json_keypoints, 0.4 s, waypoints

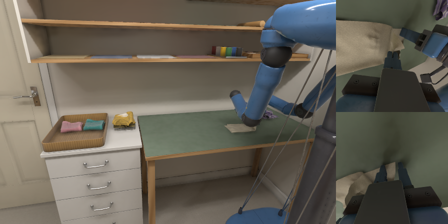R 537 -129 13, 0 3 -100, -22 -97 -3, 31. L 499 -22 77, -1 -58 -81, -2 -81 58, 2. Base. Camera -646 844 620, 91 -20 -36, -21 -98 2
{"right": {"points": [537.2, -133.0, 132.9, 543.0, -104.2, 13.8, 531.7, -153.8, 12.2]}, "left": {"points": [500.1, 47.6, 175.0, 498.9, -31.1, 83.8, 499.3, -13.4, 71.1]}, "base": [0.0, 0.0, 0.000]}

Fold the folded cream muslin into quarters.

{"right": {"points": [537.3, -133.0, 131.5, 542.8, -105.8, 12.3, 532.3, -152.2, 10.8]}, "left": {"points": [500.0, 47.8, 174.9, 498.8, -30.3, 83.3, 499.2, -14.1, 71.6]}, "base": [0.1, 0.0, 0.000]}
